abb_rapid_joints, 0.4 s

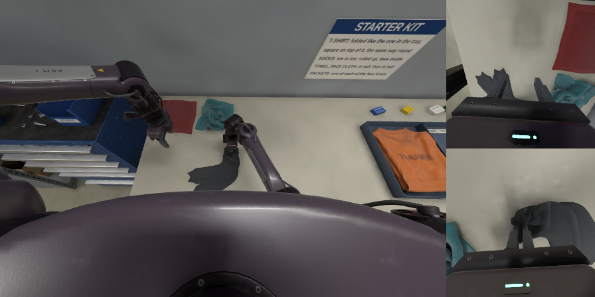R joints 15 -6 -18 72 -23 -90 -44, 480 -44 45, -5 0 -100, -100 6 5, 7. L joints 106 49 -124 109 -66 3 55, 442 234 221, 0 0 -100, 100 -5 0, 60. Torso joints 892. Base. Head 0 63. Camera 120 2 763, 45 0 -89, 0 -100 0
T_ROB_R: MoveAbsJ [14.5,-5.8,-18.2,72.0,-23.4,-90.4,-44.2], vmax, fine, tool0;
T_ROB_R: g_MoveTo 7.0;
T_ROB_L: MoveAbsJ [106.1,48.6,-123.9,109.5,-66.2,2.9,55.3], vmax, fine, tool0;
T_ROB_L: g_MoveTo 59.7;
Set_torso [892.4];
Set_base [0.0,0.0,0.0];
Set_head [-0.1,63.0];

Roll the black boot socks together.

T_ROB_R: MoveAbsJ [14.7,-5.7,-18.3,71.2,-23.5,-89.7,-44.0], vmax, fine, tool0;
T_ROB_R: g_MoveTo 0.3;
T_ROB_L: MoveAbsJ [105.4,48.2,-124.1,109.0,-65.6,2.5,55.2], vmax, fine, tool0;
Set_torso [937.0];
Set_base [0.0,-0.1,0.0];
Set_head [0.0,63.0];
